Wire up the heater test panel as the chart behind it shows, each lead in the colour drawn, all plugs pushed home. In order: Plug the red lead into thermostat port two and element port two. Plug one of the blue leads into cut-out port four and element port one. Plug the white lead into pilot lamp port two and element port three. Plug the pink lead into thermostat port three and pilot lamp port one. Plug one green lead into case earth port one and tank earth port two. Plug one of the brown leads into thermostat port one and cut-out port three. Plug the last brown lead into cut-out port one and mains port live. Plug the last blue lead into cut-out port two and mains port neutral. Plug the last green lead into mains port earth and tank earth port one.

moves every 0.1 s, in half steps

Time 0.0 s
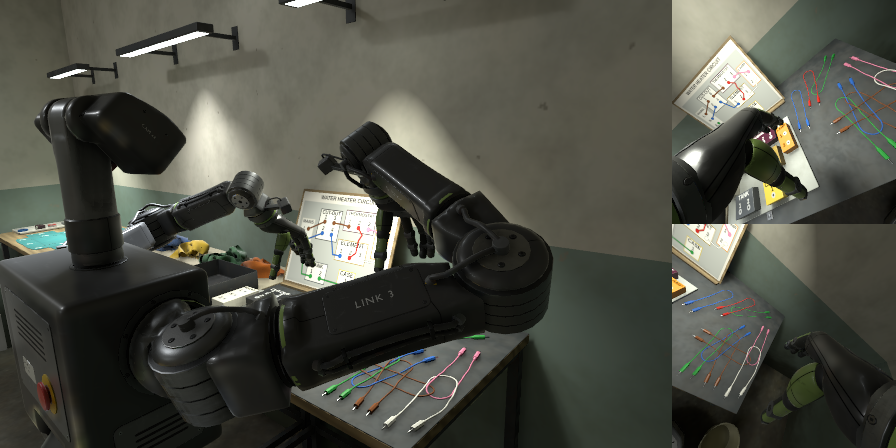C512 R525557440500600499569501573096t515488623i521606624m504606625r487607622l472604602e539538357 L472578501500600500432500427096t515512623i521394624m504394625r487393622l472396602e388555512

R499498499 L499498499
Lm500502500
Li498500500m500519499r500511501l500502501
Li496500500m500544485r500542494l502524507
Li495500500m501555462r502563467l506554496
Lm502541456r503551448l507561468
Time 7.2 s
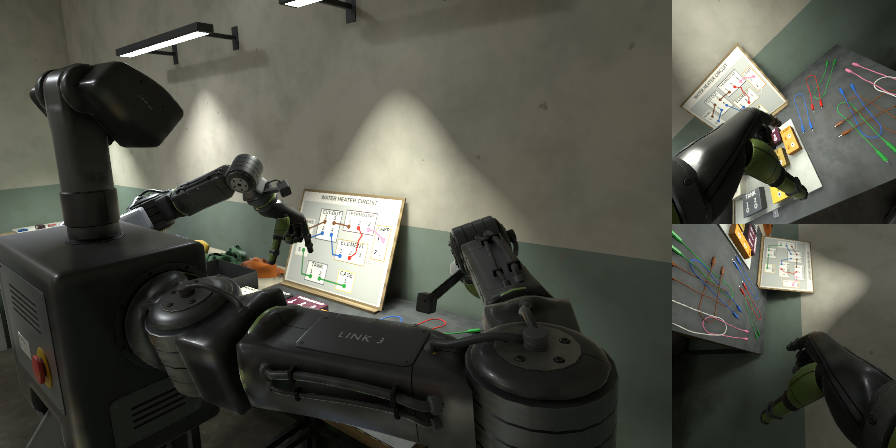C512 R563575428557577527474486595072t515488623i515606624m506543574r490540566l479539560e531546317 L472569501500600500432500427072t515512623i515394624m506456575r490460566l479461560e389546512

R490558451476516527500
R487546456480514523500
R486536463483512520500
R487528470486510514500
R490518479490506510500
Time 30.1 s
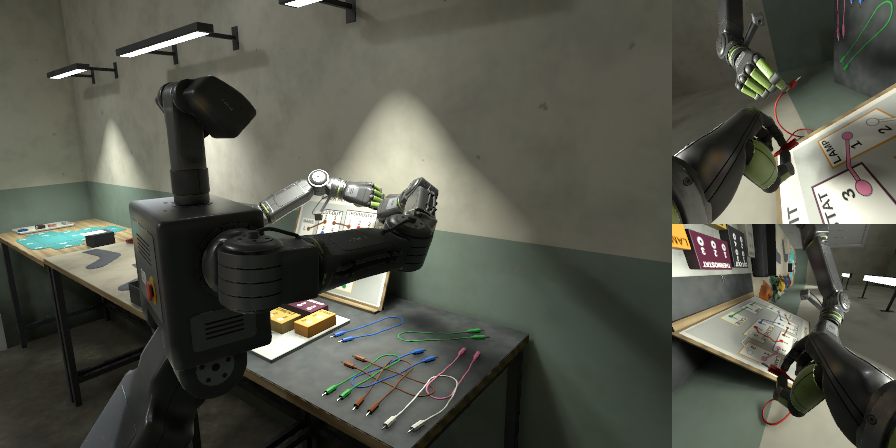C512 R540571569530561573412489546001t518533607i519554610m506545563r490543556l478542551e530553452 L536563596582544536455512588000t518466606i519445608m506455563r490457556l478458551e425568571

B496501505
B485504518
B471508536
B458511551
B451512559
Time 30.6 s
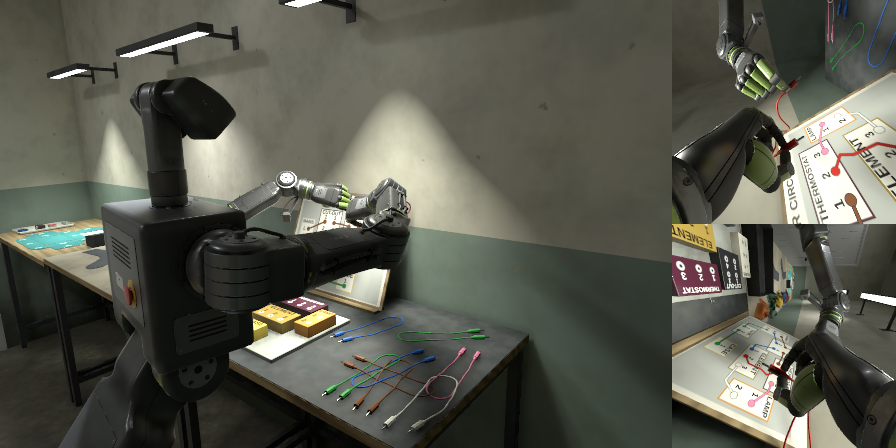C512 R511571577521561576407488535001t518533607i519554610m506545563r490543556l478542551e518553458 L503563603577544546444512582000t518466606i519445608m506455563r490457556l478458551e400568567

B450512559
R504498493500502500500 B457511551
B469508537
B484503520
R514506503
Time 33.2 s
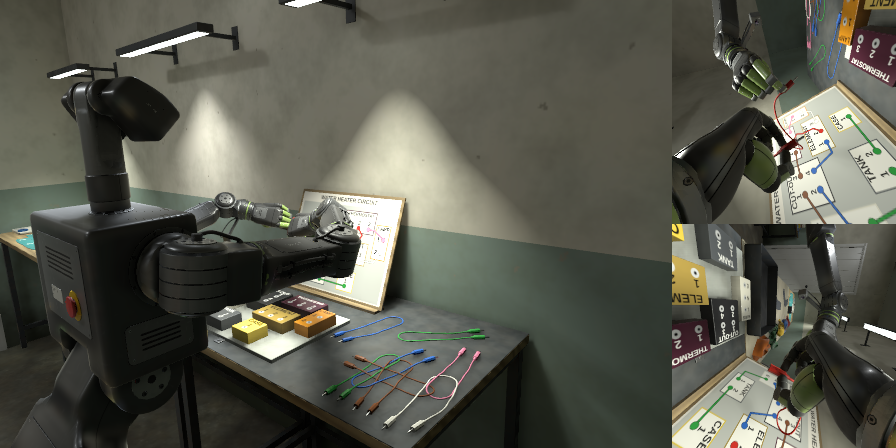C512 R473586579511561578403489522001t518533607i519554610m506545563r490543556l478542551e497559463 L462580604570544556433512574000t518466606i519445608m506455563r490457556l478458551e359575550

R491592483 L489600486
R490590485 L490594485
R490590485 L491586486e494538480
R493582487 L494566489e498526484
R496570490 L496542493i503510492e501518490
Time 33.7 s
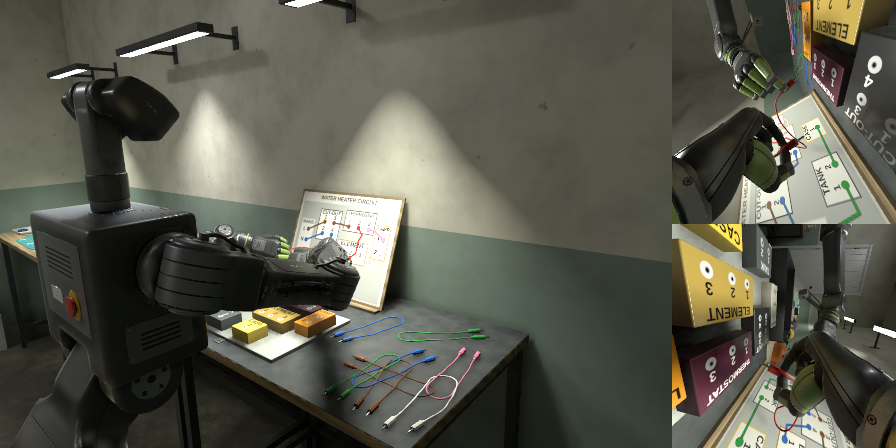C512 R471611576511561578403489522001t518533607i519554610m506545563r490543556l478542551e496574459 L460603601570544557433512574000t518466606i519445608m506455563r490457556l478458551e355587545

R497550492 L499520496
R500532494
R500514497
hold
R499498496
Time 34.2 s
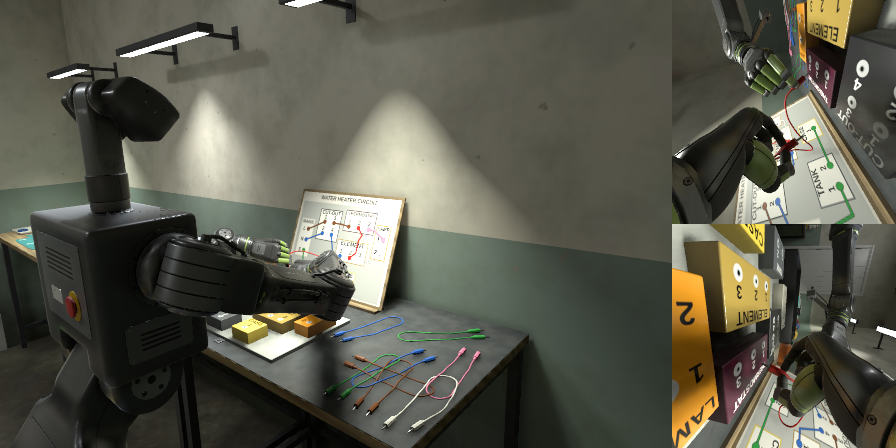C512 R471618576511561578403489522001t518533607i519554610m506545563r490543556l478542551e493579459 L460605601570544557433511574001t518466606i519445608m506455563r490457556l478458551e355588544

hold
hold
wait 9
R496500496
R491504494
R490508493
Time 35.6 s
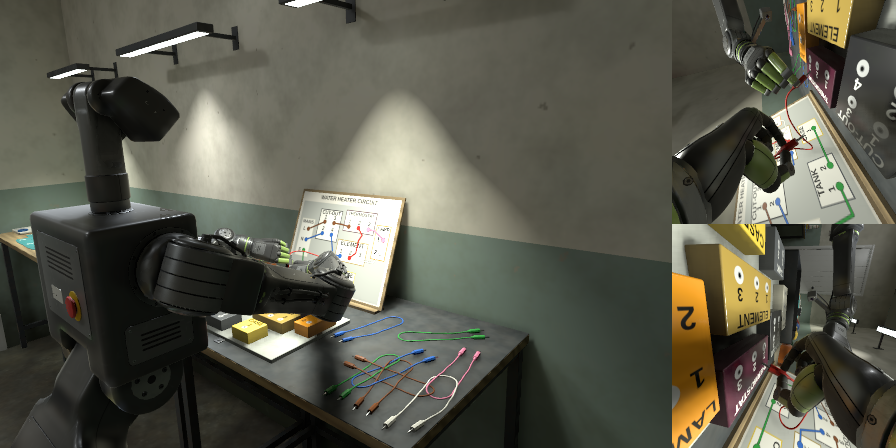C512 R470618575510561578403488522001t518533607i519554610m506545563r490543556l478542551e493580459 L460605601570544557433511574001t518466606i519445608m506455563r490457556l478458551e355588544

R490506493
R494502494
hold
hold
hold
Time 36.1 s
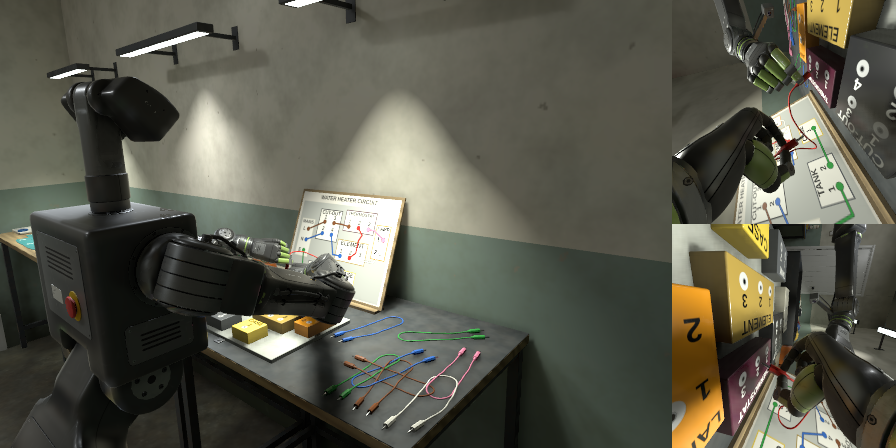C512 R468620575511561578403489522001t518533607i519554610m506545563r490543556l478542551e493581459 L460605601570544557433511574001t518466606i519445608m506455563r490457556l478458551e355588544

hold
hold
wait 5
Lt500492498
R499500496
R497504494
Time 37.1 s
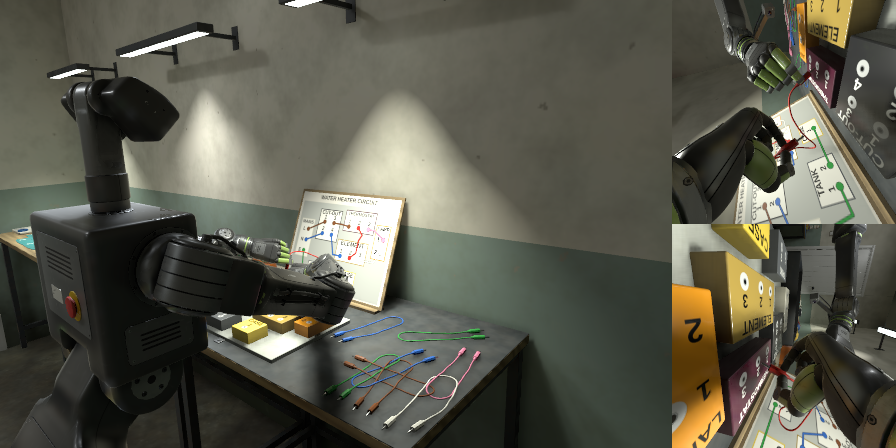C512 R468620575511561578403489522001t518533607i519554610m506545563r490543556l478542551e493581459 L460605601570544556433511574001t518466607i519445607m506455563r490457556l478458551e355588544

R497508494 Lt500491496i502510493
R500508494
R501506496
R500502497
R499500496
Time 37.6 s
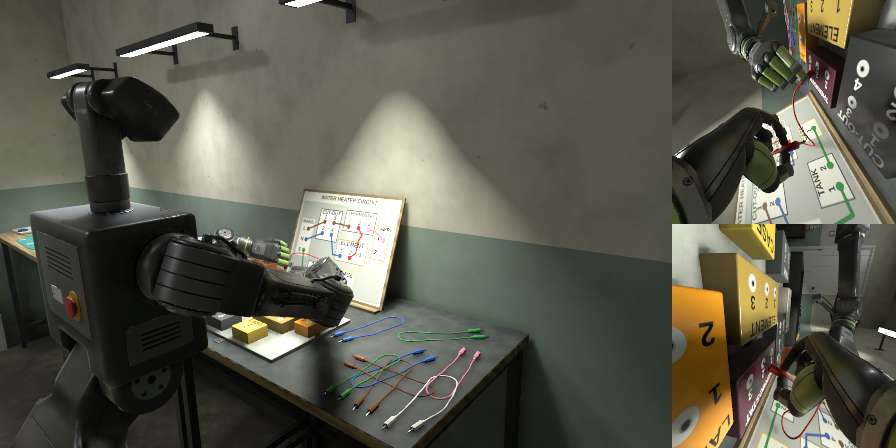C512 R468622575511561578403488522001t517533607i519554610m506545563r490543556l478542551e492582458 L460605601570544557433511574001t516466607i522445607m506455563r490457556l478458551e355588544

R497498492
R497496489e508494497
R497496486 Lt503491496
R496496484
R494496483
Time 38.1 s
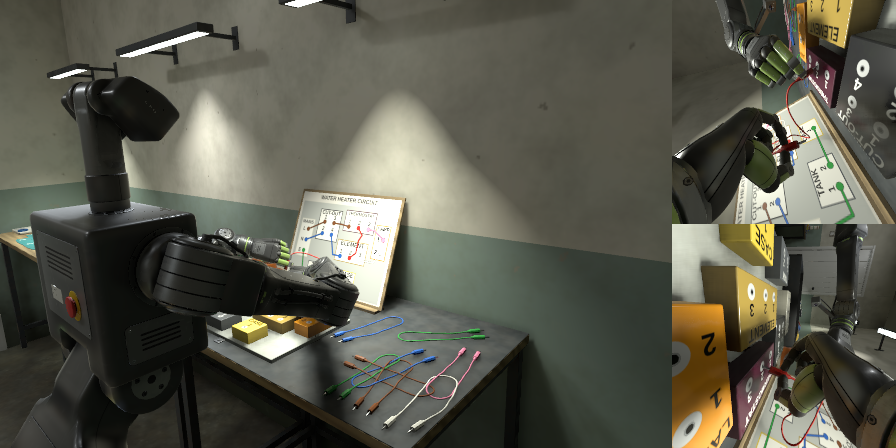C512 R467621572511561578403489522001t517533607i519554610m506545563r490543556l478542551e495581457 L460605601570544557433511574001t517466607i522445607m506455563r490457556l478458551e356588544

R494498483
R493500482
R494502483i502487491
R494502489
R497504494
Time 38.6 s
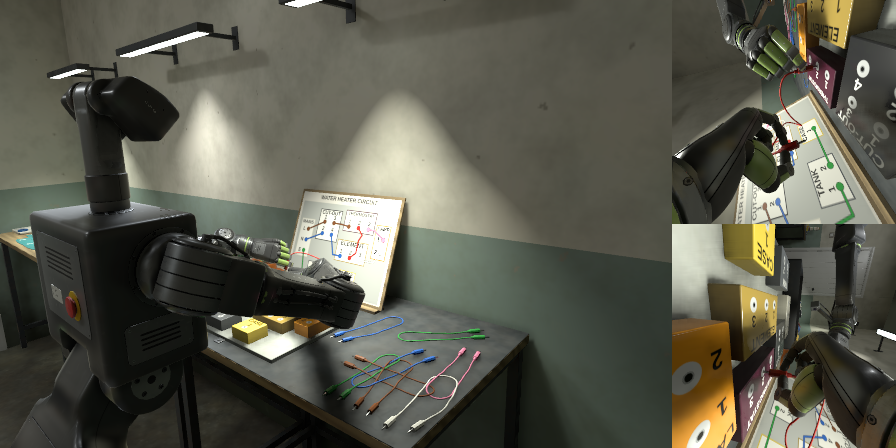C512 R466621570511561579403489522001t516533607i520554610m506545563r490543556l478542551e498581454 L460605601570544556433511574001t517466607i522445607m506455563r490457556l478458551e356588544

R501506496
R501508496
R500508494 Lt503491496
R499506496
hold
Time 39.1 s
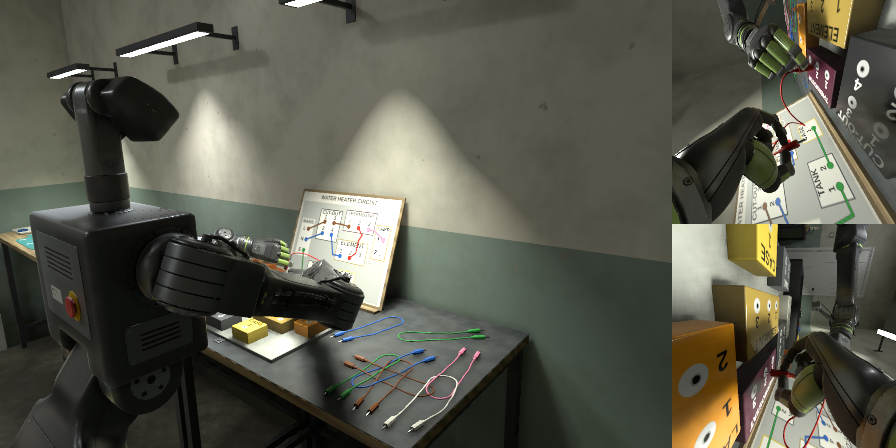C512 R466622569511561579403488522001t516534607i520554610m506545563r490543556l478542551e497582454 L460605601570544557433511574001t518466607i522445607m506455563r490457556l478458551e356588544

hold
hold
hold
hold
hold
hold
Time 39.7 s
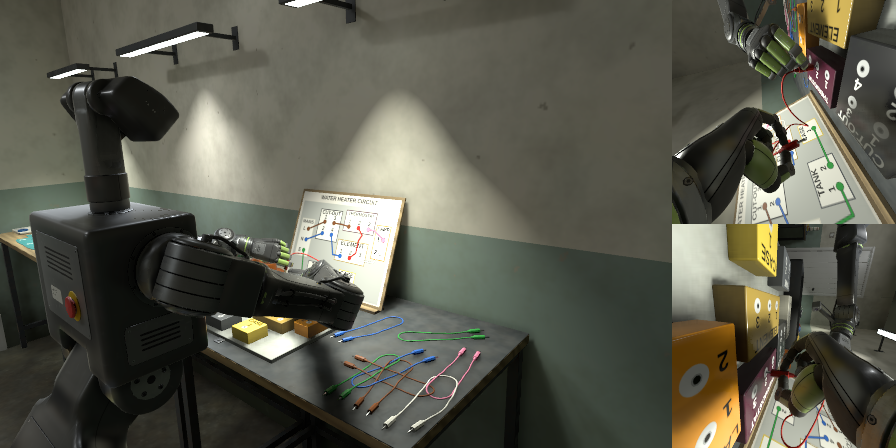C512 R466622569511561578403488522001t516534607i520554610m506545563r490543556l478542551e497582454 L460605601570544557433511574001t518466607i522445607m506455563r490457556l478458551e356588544

Lt503490496
hold
hold
hold
R500500497
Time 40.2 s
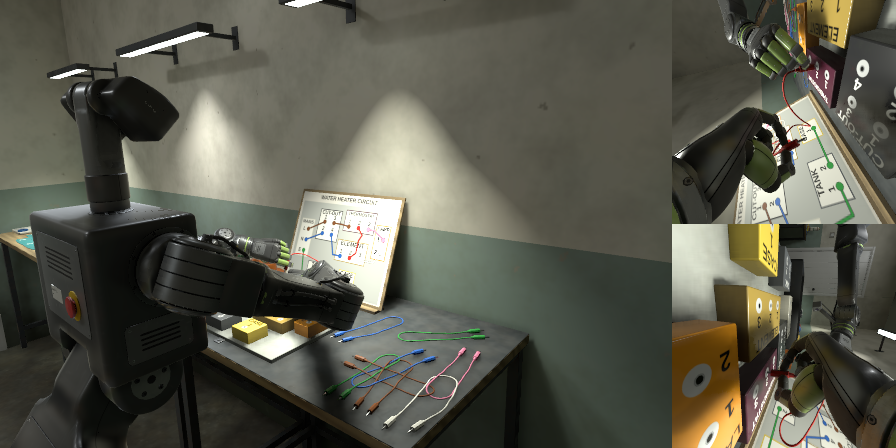C512 R466623569511561578403489522001t516534607i520554610m506545563r490543556l478542551e497582454 L460605601570544556433511574001t519466607i522445607m506455563r490457556l478458551e356588544

hold
hold
hold
Rt504509495
hold
Rt504513492i503483487
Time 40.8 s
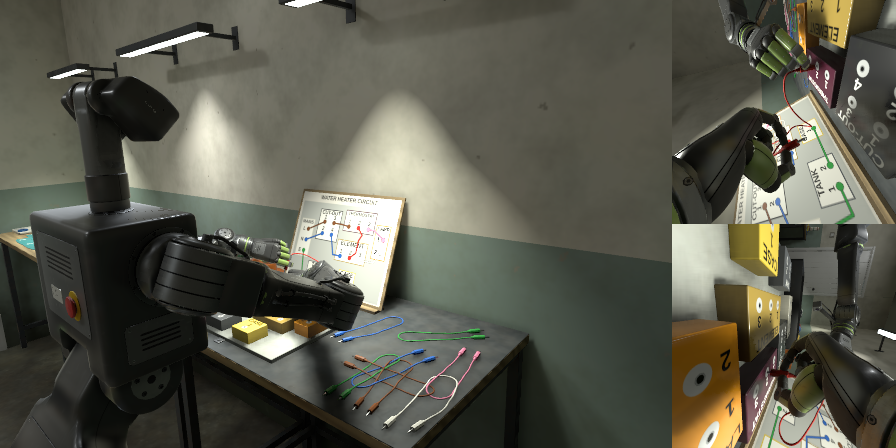C512 R466623569511561578403489522001t517533607i520554610m506545563r490543556l478542551e497582454 L460605601570544556433511574001t519466607i522445607m506455563r490457556l478458551e356588544

R501500499t504517490i503481485
R500502500
R499502499
R499504496
hold
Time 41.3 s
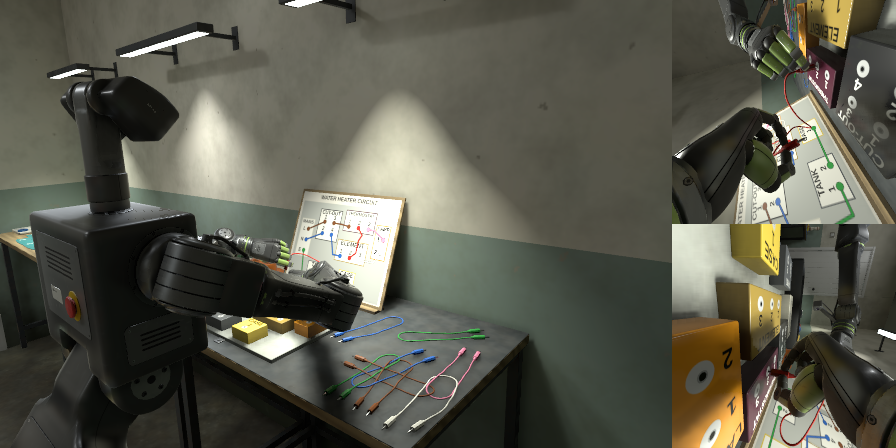C512 R467623570511561579403489522001t517533607i519554610m506545563r490543556l478542551e497583454 L460605601570544557433511574001t519466607i522445607m506455563r490457556l478458551e356588544

hold
Lt503490495i499509494
R499502499
hold
hold
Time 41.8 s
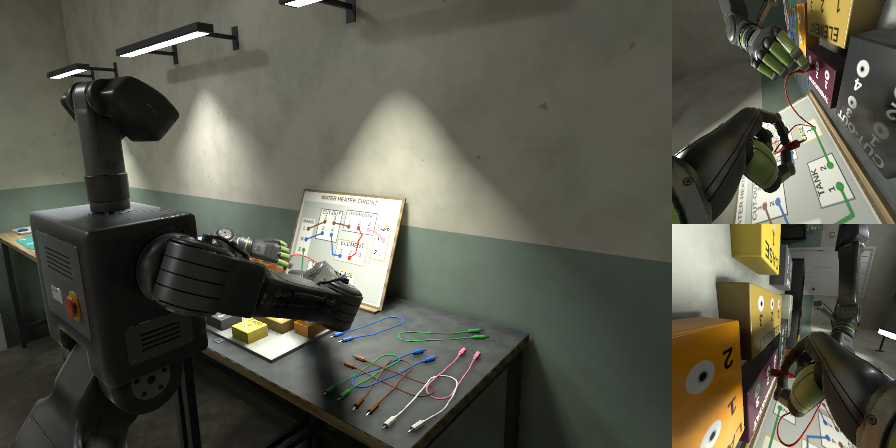C512 R467623570511561578403489522001t517533607i519554610m506545563r490543556l478542551e496583454 L460605601570544557433511574000t519466607i524446607m506455563r490457556l478458551e356588544

hold
hold
hold
hold
hold
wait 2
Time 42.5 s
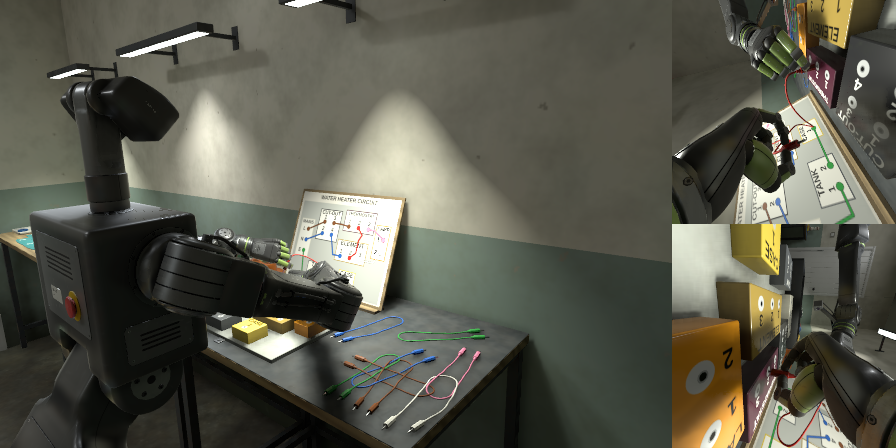C512 R467623570511561578403489522001t517533607i519554610m506545563r490543556l478542551e496583454 L460605601570544557433511574000t519466606i524446607m506455563r490457556l478458551e356588544

hold
hold
R500502494
R501504493t504524484i506475478
R501508493t505527481i507473475
R501512496t505527480i507473474
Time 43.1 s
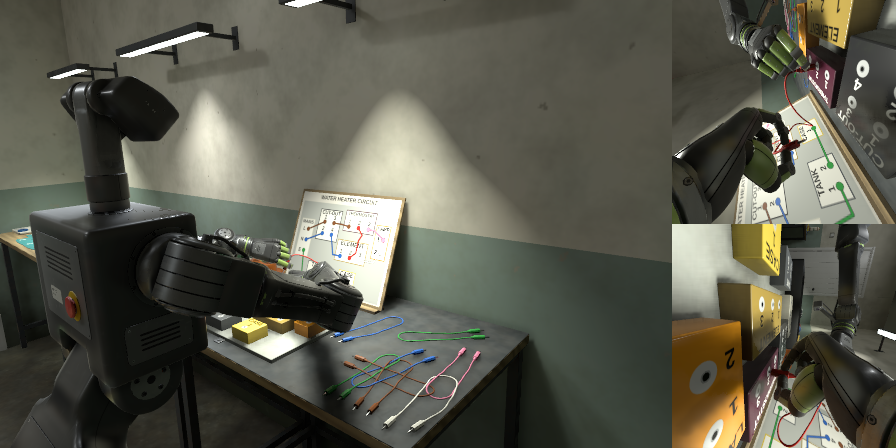C512 R467623569511561579403488522001t517534607i519554610m506545563r490543556l478542551e497583454 L459604601570544557433511574000t519466606i524446607m506455563r490457556l478458551e356588544

R501516496
R500520494t505526481
R500524494
R500526494t506525483i508471473
R501526493t506525481i508471474
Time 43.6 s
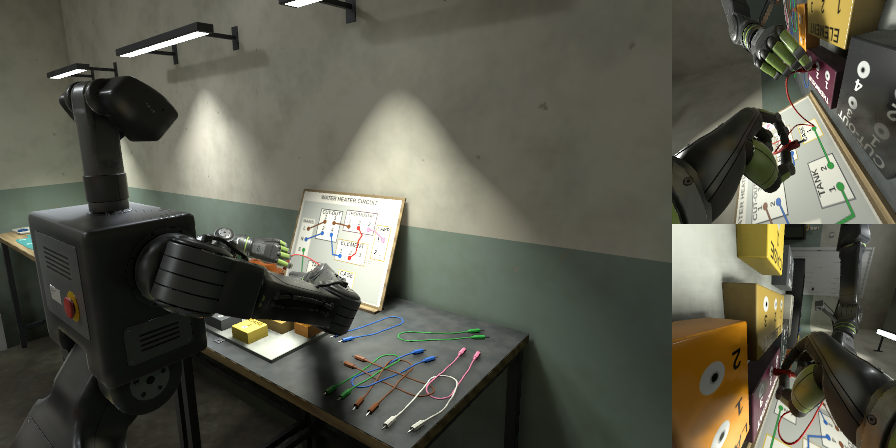C512 R467625569511560579403488522000t516535606i518556610m506545563r490543556l478542551e496585454 L459604601570544557433511574000t519466606i524446607m506455563r490457556l478458551e356588544

hold
hold
R500514494
hold
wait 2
R499506496t505522485i507473478
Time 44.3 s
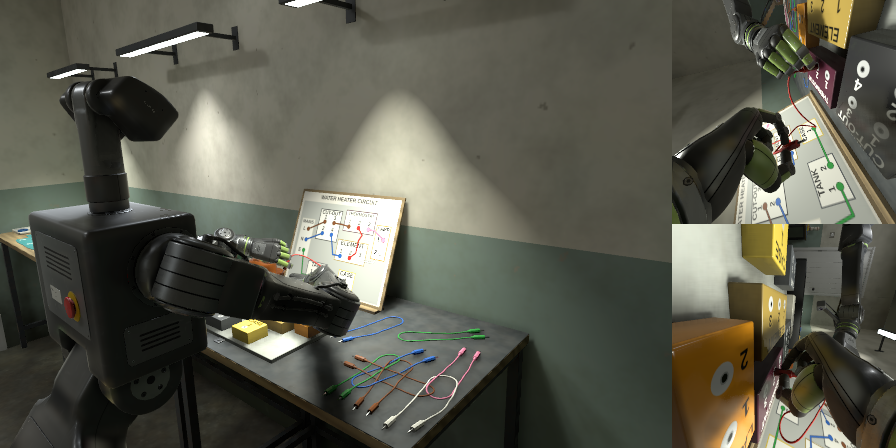C512 R467626569511561579403488522000t516536606i518556610m506545563r490543556l478542551e495585454 L460604601570544557433511574000t519466606i524446608m506455563r490457556l478458551e356588544

R499502496t504516490i505480486
R499500496t501506497i501492496
Rt500499500i500501500
Rt500497500i500503500
Rt500495500i499506500
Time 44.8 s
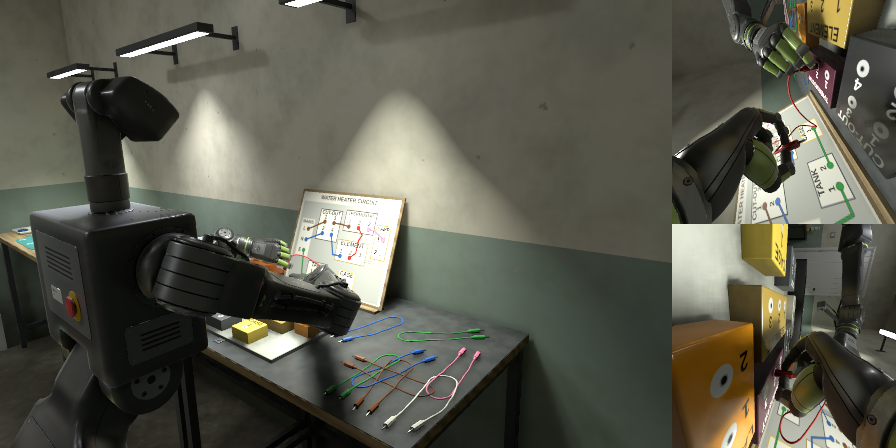C512 R467626569511561578403489522003t515533606i518558610m506545563r490543556l478542551e496585454 L460605601570544557433511574000t519466606i524446608m506455563r490457556l478458551e356588544

Rt501489500i499513498m500499505r500498503l500499501
Rt501494500i499509498m500500506r500497504l501498505
Rt502498500i500504499m500500506r500498506l500499504
Rt501502500i500499499m500500506l500499503
Rm500499505r500500502l500500502
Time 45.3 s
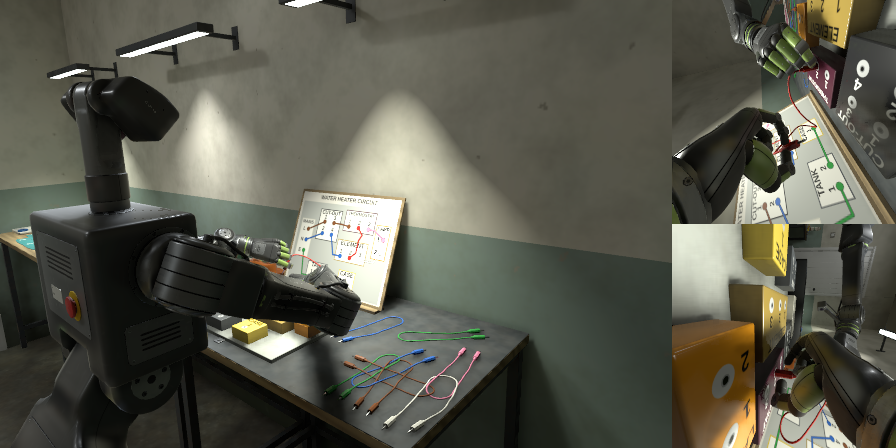C512 R467626569511561578403488522013t517527606i517566608m506544571r490540562l478540556e496585454 L460605601570544557433511574000t519466606i524446608m506455563r490457556l478458551e355588544

Rm500499504r500500502
Rr500500502l501500502
R501494496r500500502
R498484487r500500502l500500502
R496472476r500500502e530478487
R493456470501500499500l500500501
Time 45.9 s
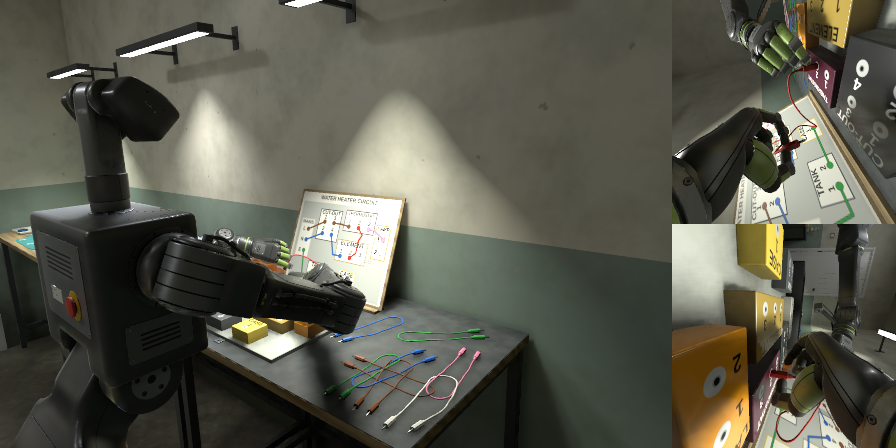C512 R466623567511561578403489522012t517528606i517566608m506543574r490540565l478540559e499583452 L460605601570544556433511574000t519466606i524446608m506455563r490457556l478458551e355588544

R487440468 L500496494
R477424469506498500500 L500496477499506501500
R470416473510498498500 L500498460499512504500
R462430471508498497500e528430494 L501496445496516507500
R453448465507498499500e523424497 L502496432494522509500
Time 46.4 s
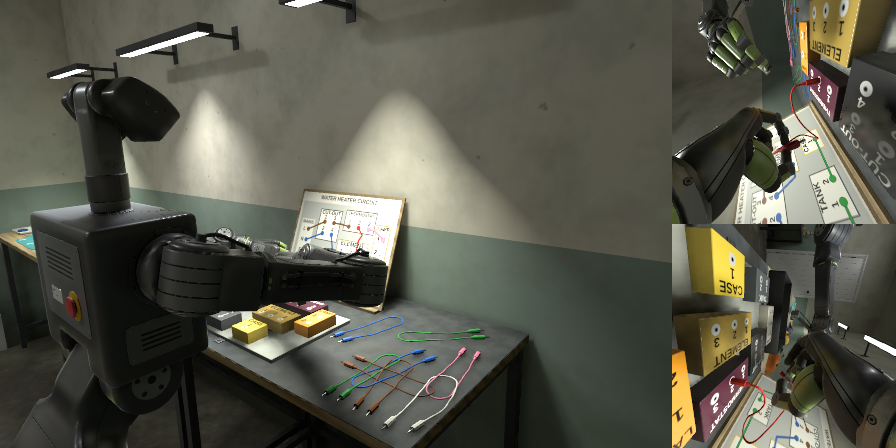C512 R460604560511556582403489520012t517528606i517566608m506543574r490540566l478539559e510567448 L460604594573547550439511578000t519466606i524446608m506455563r490457556l478458551e354588544

R450466462507498499500e514454494 L504496428494522509500
R447482459506496500500e506518486 L504496433496520507500
R449496461506498500500 L504496436496520507500
R449500461507500499500 L504496433494522509500
R436498454508498497500 L504496422493526510500
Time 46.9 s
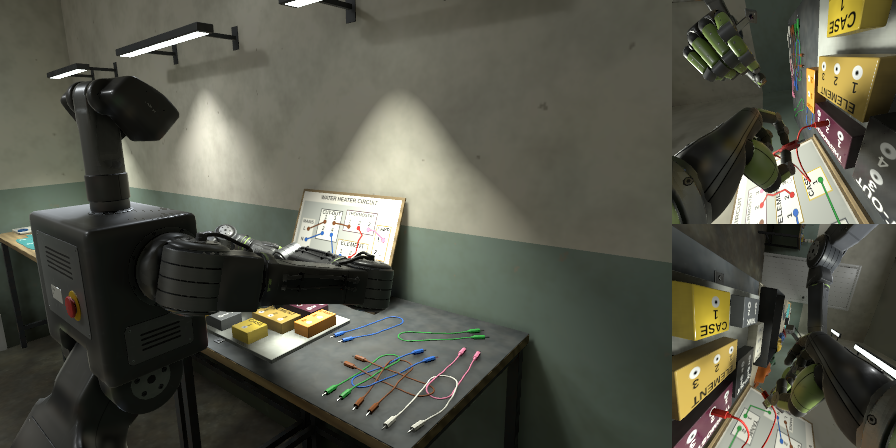C512 R446600549509551586402489517012t517528606i517566608m506543574r490540566l478539559e511572444 L461604575577555532455511589000t519466606i524446608m506455563r490457556l478458551e352586544

R426498444508496497500 L502500412494528511500
R423498444510498498500 L496518418497522509500
R430498448510498498500 L491536435499516507500
R449500461 L487548459e487512490
R466500475504498499500 L486550475e484512490
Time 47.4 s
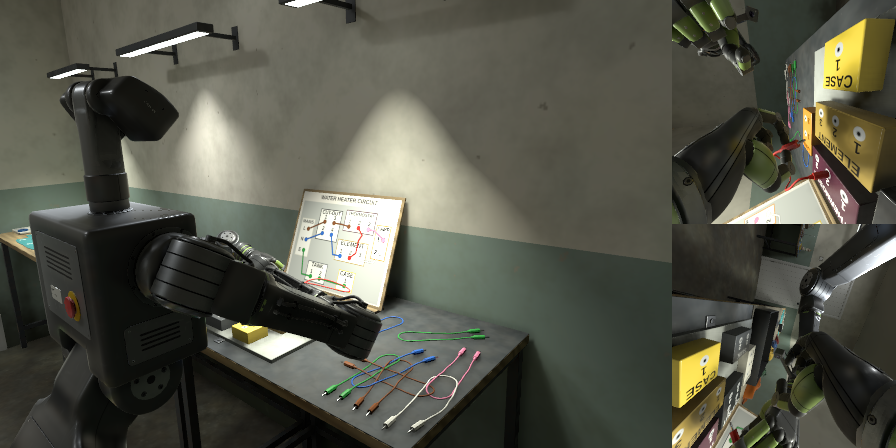C512 R429600537508545589402489514012t517528606i517566608m506543574r490540566l478539559e504591440 L461610557577561517470511595000t519465606i524446608m506455563r490457556l478458551e351588543

R484498487 L487542485
L490530487
R500498497 L496514493
L499504496
hold
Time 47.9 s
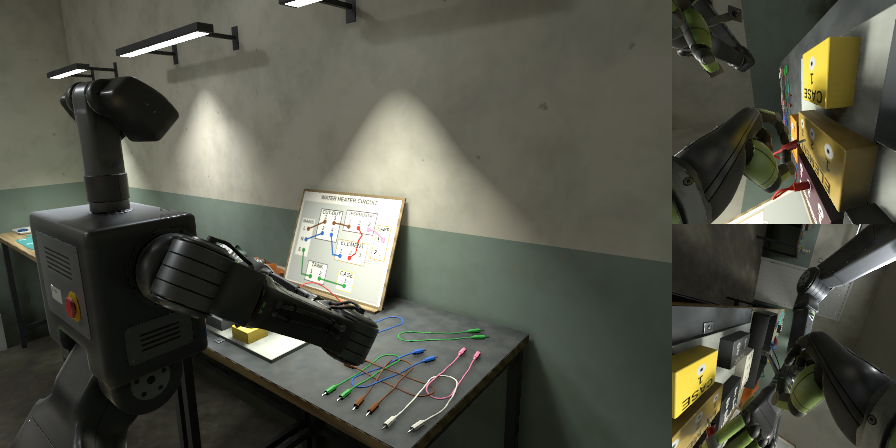C512 R426599535507543590402489514012t517528606i517566608m506543574r490540566l478539559e502592439 L458619554577561517470511595000t519465606i524446608m506455563r490457556l478458551e348591541

hold
hold
hold
hold
hold
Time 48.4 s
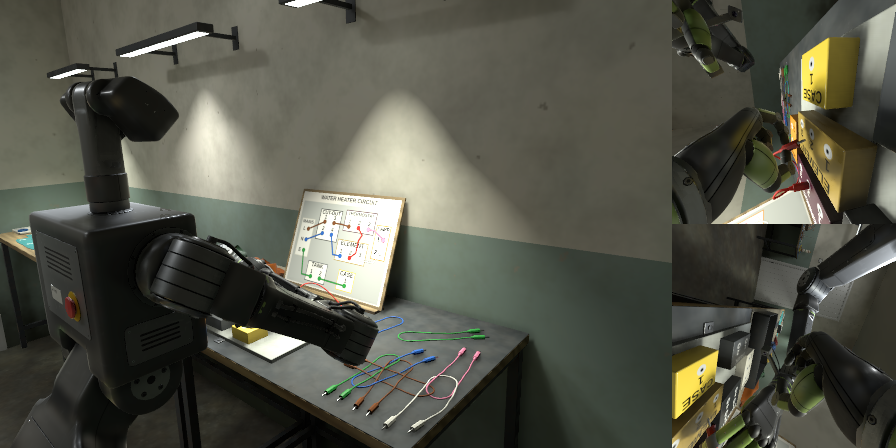C512 R425600535507543590402489513012t517528606i517566608m506543574r490540566l478539559e502592439 L458619554577561517470511595000t519465606i524446608m506455563r490457556l478458551e348591541

hold
hold
L501498496501500496500
L500498494501500493500
L500500492503500491500
L498500490503498491500
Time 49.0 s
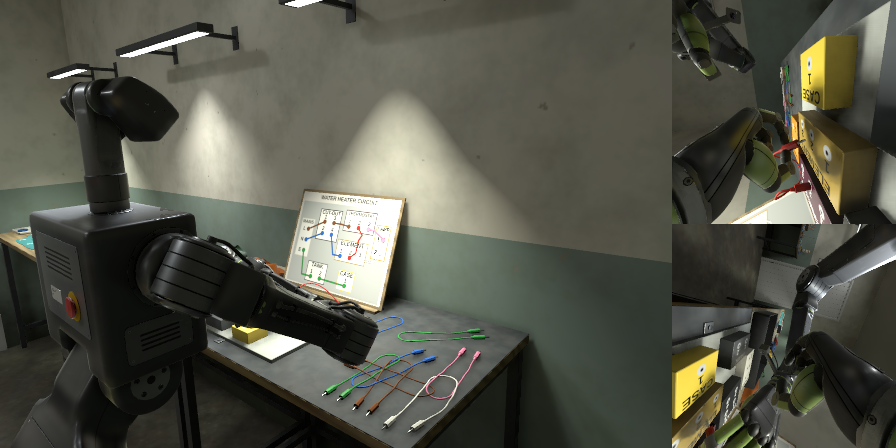C512 R425600535507543590402489513012t517528606i517566608m506543574r490540566l478539559e502592439 L458620553580558518471511595000t519466606i524446608m506455563r490457556l478458551e347592540

L500500492503498491500
L499500493503498491500
hold
Lt503490495
hold
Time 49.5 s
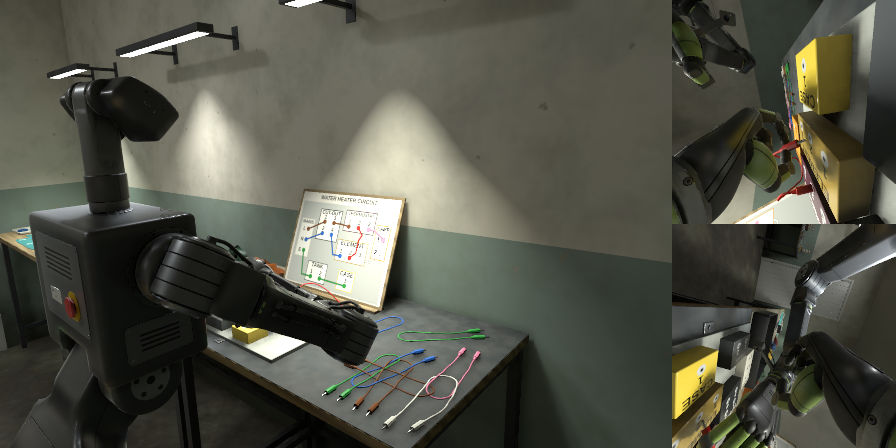C512 R425600535507543590402489513012t517528606i517566608m506543574r490540566l478539559e502592439 L458620552583553520470511595000t519465606i524445608m506455563r490457556l478458551e345594538

hold
L497504497
L496510496
L497510494
L499506496
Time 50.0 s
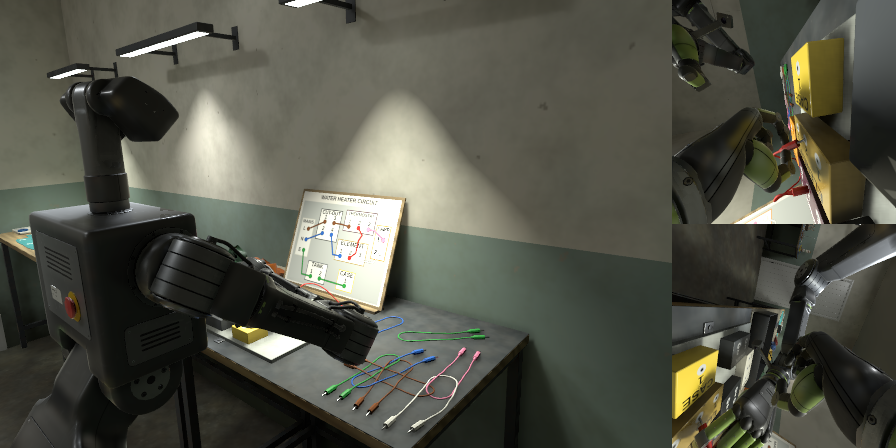C512 R425600535507543590402489513012t517528606i517566608m506543574r490540566l478539559e502592439 L457622552583553520470511595000t519465606i524445608m506455563r490457556l478458551e345594537

L500504497
L499502496
L496500496
L493498496
R500498497 L490494496
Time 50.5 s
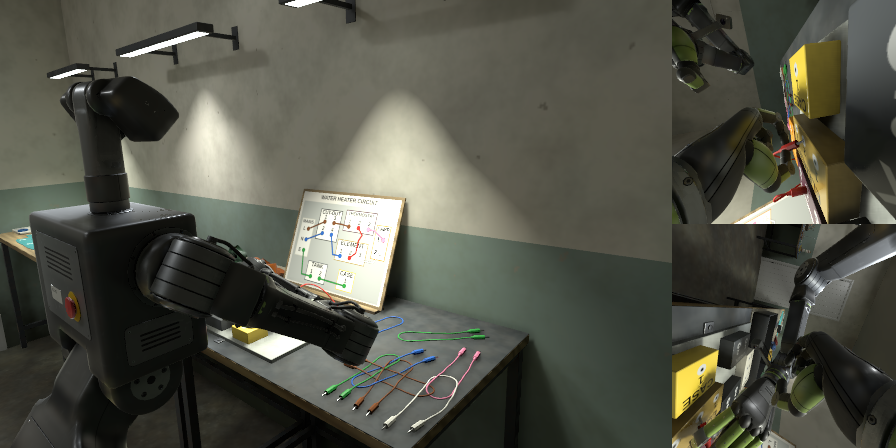C512 R426600535507543590402489513012t517528606i517566608m506543574r490540566l478539559e502592439 L457622552583553520470511595000t518465606i524445608m506455563r490457556l478458551e344595537

L484494496
L483494497
L483494497
L482498496
L480500495
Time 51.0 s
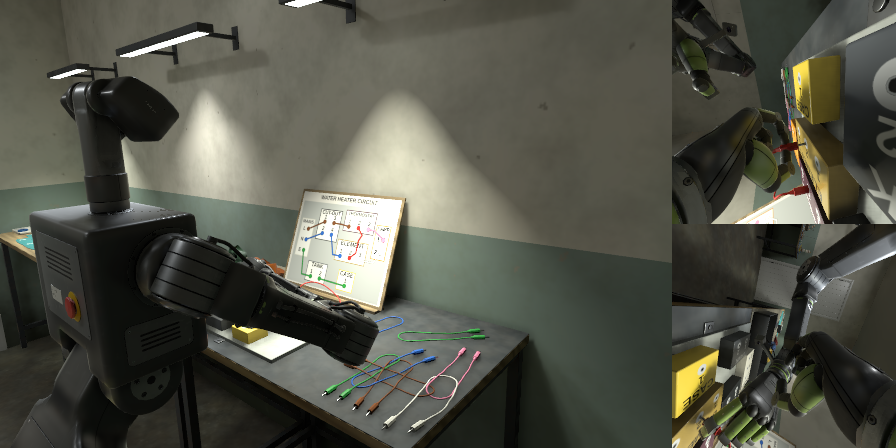C512 R426600535507543590402489513012t517528606i517566608m506543574r490540566l478539559e502592439 L453621551583553520470511595001t519465606i524444608m506455563r490457556l478458551e341593536

L487502496
L494502497
L497504500
L499506501
L500508500500500500500
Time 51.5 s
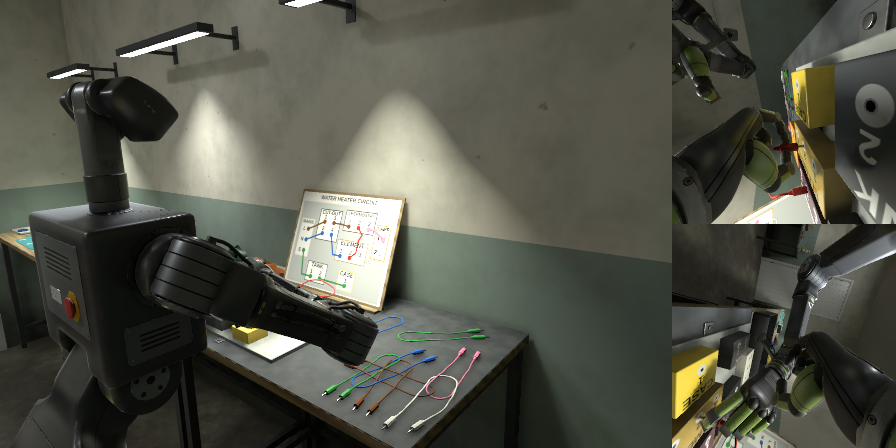C512 R426600535507543590402489513012t517528606i517566608m506543574r490540566l478539559e502592439 L451621551583553519470511595001t519466607i524444608m506455563r490457556l478458551e339593536

L500508497
hold
Lt500490495i496509495
hold
hold
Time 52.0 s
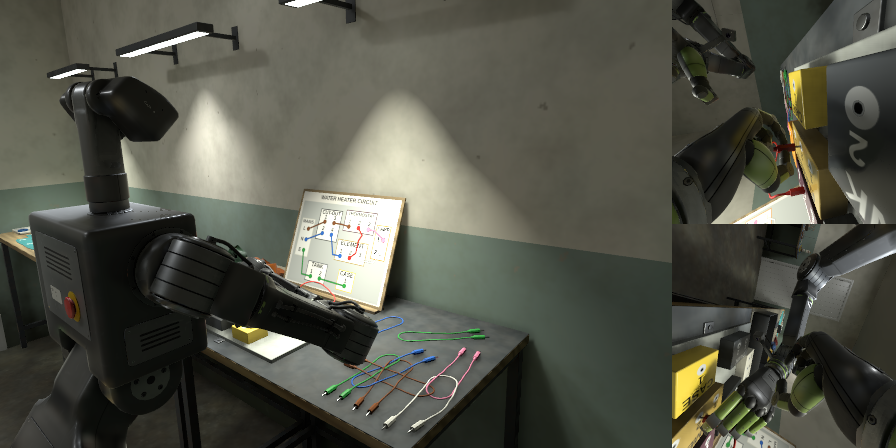C512 R425600535507543590402489513012t517528606i517566608m506543574r490540566l478539559e502592439 L451622551583553519470511595001t517465606i521444608m506455563r490457556l478458551e339594535

hold
hold
hold
hold
L501498499
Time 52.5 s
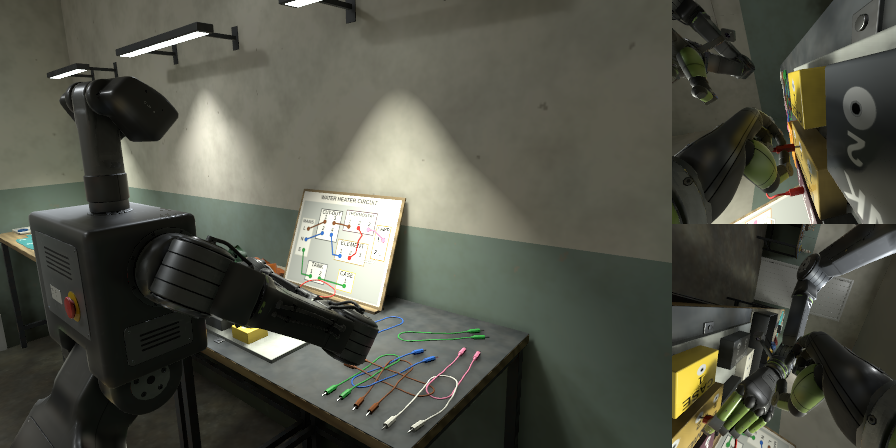C512 R426600535507543590402489513012t517528606i517566608m506543574r490540566l478539559e503592439 L451623551583553519470511595001t516466606i519444608m506455563r490457556l478458551e339594535

hold
hold
hold
L501502499t503488494i503511494
L501504499t503483491i503515491
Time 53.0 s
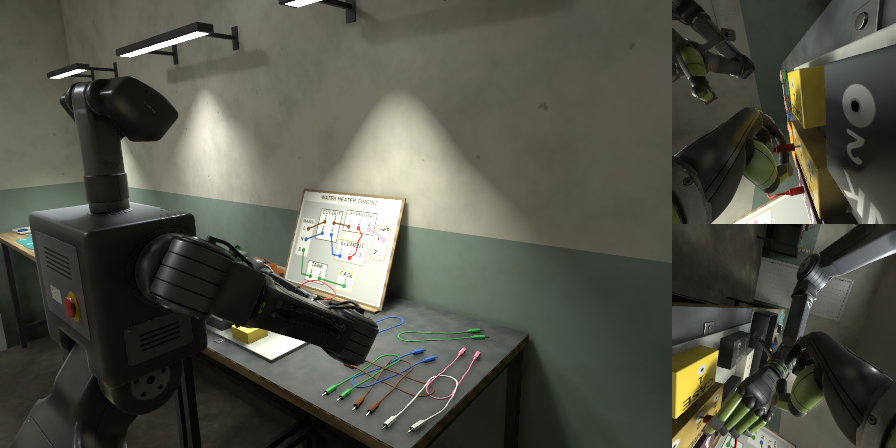C512 R426600535507543590402489513012t517528606i517566608m506543574r490540566l478539559e503592439 L451623551583553519470511595001t516465606i519444608m506455563r490457556l478458551e339594535

L501508499t504483490i504516490
L501510499
L500508497
hold
hold
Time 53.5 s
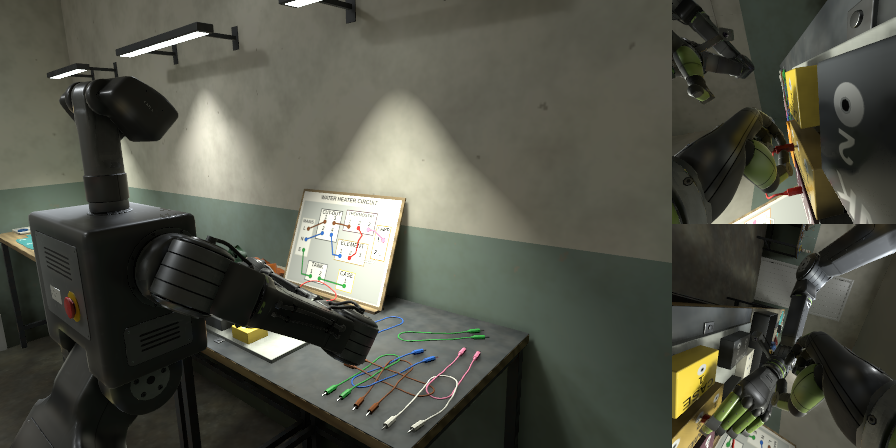C512 R426600535507543590402489513012t517528606i517566608m506543574r490540566l478539559e502592439 L452624551583553519470511595000t516465606i519445607m506455563r490457556l478458551e340594535

hold
L499504499t505480488i504518488
L497504500t506474482i506523482
L494504500t506473481i506524481
L494506500
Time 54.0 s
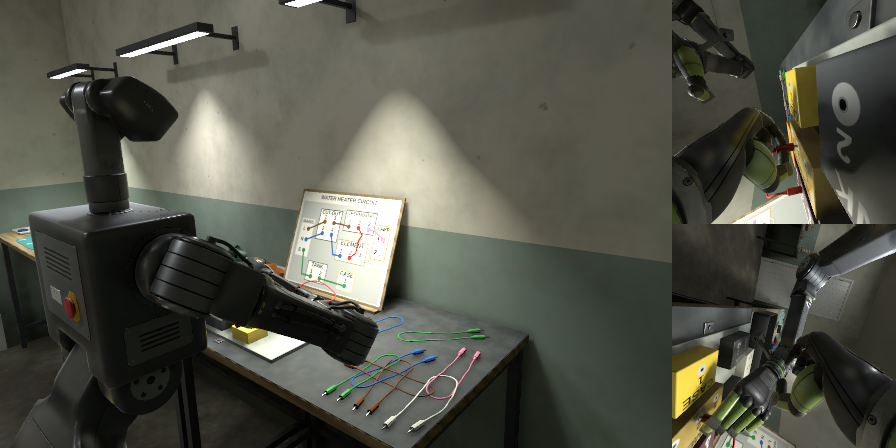C512 R426600535507543590402489513012t517528606i517566608m506543574r490540566l478539559e502592439 L451624551583553519471512595000t516465606i519445607m506455563r490457556l478458551e340594535

L497510500
L497516500
L496518499
L496522499
L497526500e501502499
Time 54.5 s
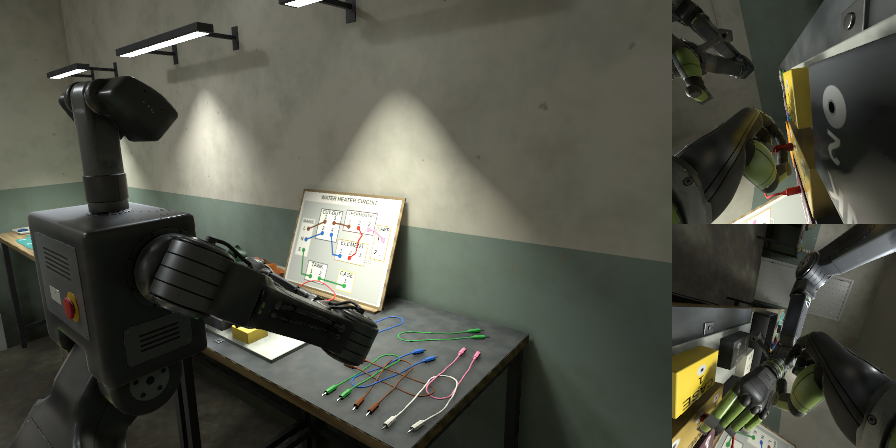C512 R425599535507543590402489513012t517528606i517566608m506543574r490540566l478539559e502592439 L451625551583552519471512595000t514464605i519444608m506455563r490457556l478458551e340595535

L497528500
L496520501t508474481i506526480
L493518501
L494518500
hold
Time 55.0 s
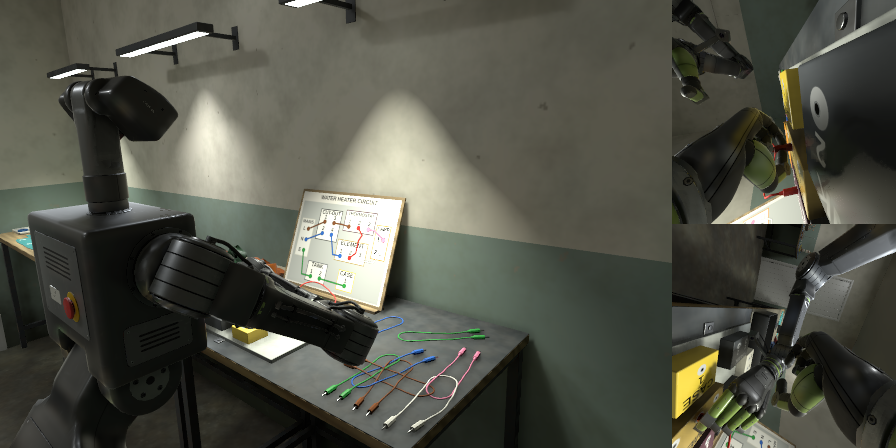C512 R426599534507543590402489513012t517528606i517566608m506543574r490540566l478539559e502592439 L451626551583552519471512595000t513463605i519444608m506455563r490457556l478458551e340595535

L497518500
hold
hold
hold
R506482494493504501500
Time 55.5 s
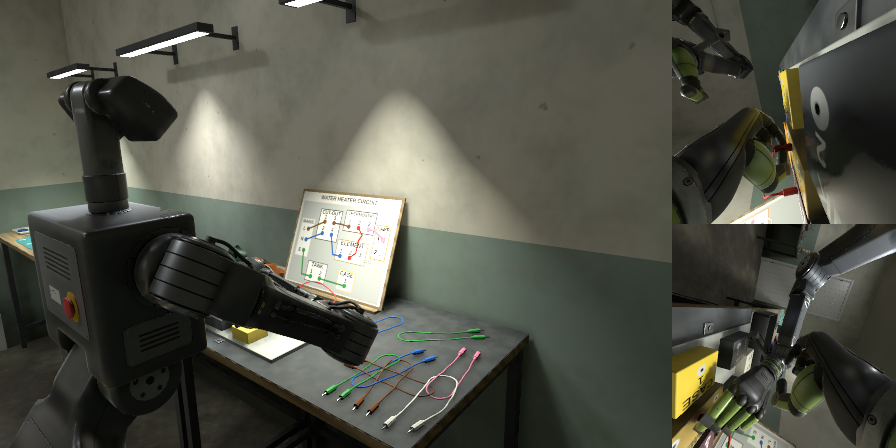C512 R426599534508544589402489514012t517528606i517566608m506543574r490540566l478539559e502592439 L451626551583552519471512595000t513463605i519444608m506455563r490457556l478458551e340595535

R514462489486506500500 L499516499
R525448480477508500500 L499510499
R539444471472512503500 L499504499t506479487i505521486
R551454457468514505500 L499502499t502492496i501508496
R560468447468516505500 Lt500501500i500499500
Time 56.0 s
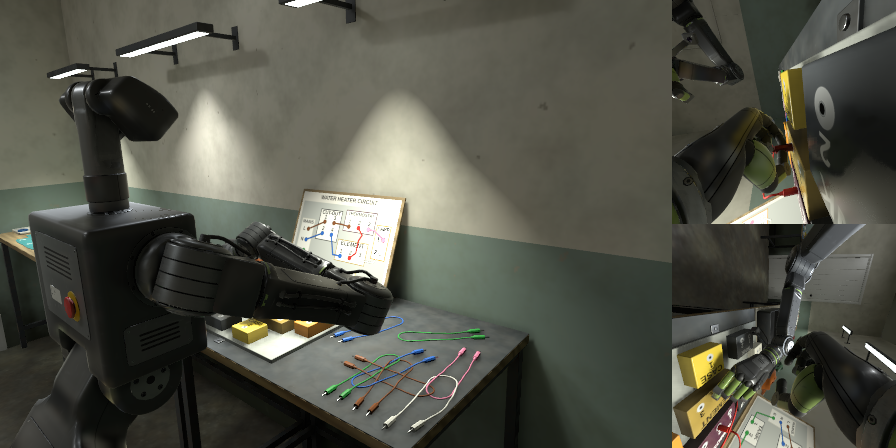C512 R436588526515565575404492526012t517528606i517566608m506543574r490540566l478539559e510579441 L451626551583553519471512595000t513464606i518444608m506455563r490457556l478458551e340595535

R569482441468516505500 Lt500503500i500497500
R573494437468514507500 Lt500505500i500496500
R574498436466514509500 Lt502510501i499491499m500501505r500500503l500502504
R576498434466516509500 L497496497t503507501i499490499m500502507r500501504l500501503
R576498434468516510500 L486484494t503503501i499495500m500502507r500502507l501502506
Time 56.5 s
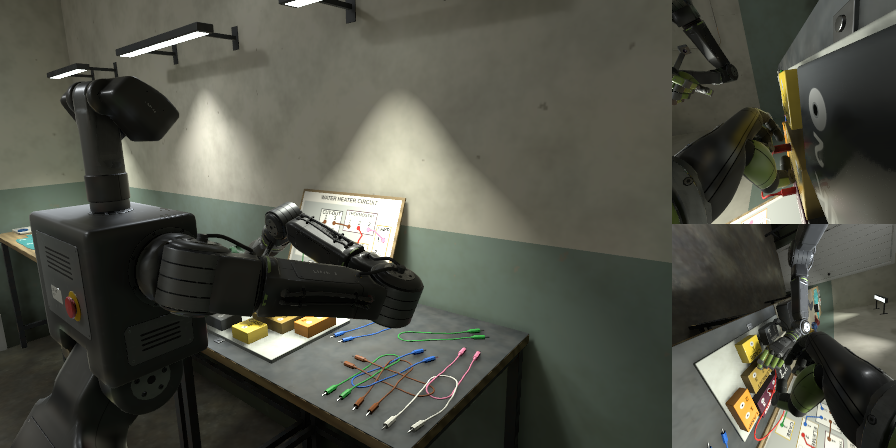C512 R457588509519586548409496542012t517528606i517566608m506543574r490540566l478539559e520569427 L451626551583553519470511595013t515473607i518433607m506457569r490458559l478460554e340595535

R574498436469516512500 L477472492t502499500m500500506
R573498440470516510500 L480456489500500508500m500499504r500499503l500500503
R566498444472516512500 L489440489500500517500i500501500m500499503r500500502l500500502
R552500456479512510500 L506428489499498524500t501500500r500500502l500500502
R535500470486508506500 L518424487497498531500
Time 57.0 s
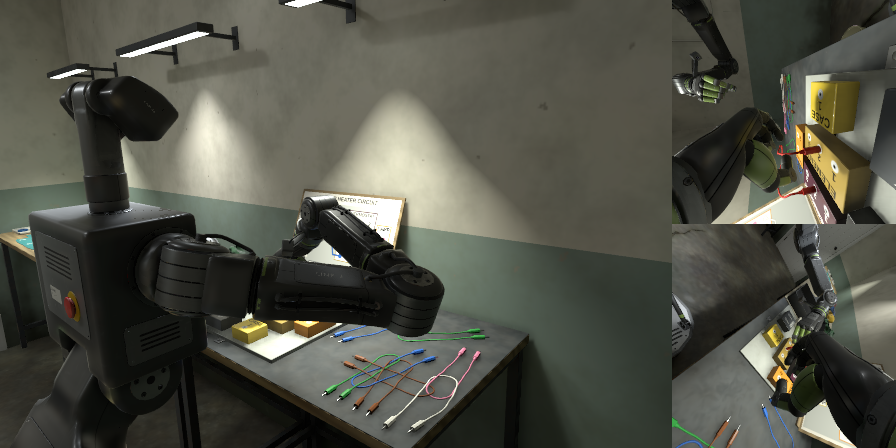C512 R473588495515596525415499553012t517528606i517566608m506543574r490540566l478539559e525564410 L448614549576562520469508595012t517472606i517433608m506457574r490459565l478461559e336585539

R517500486 L527428487499498535500r500501501
L531432486499496535500r500501501
R500498497 L538442481496494535500e581466537
R500498497500500500500 L545452480496494535500
L555466475496494535500
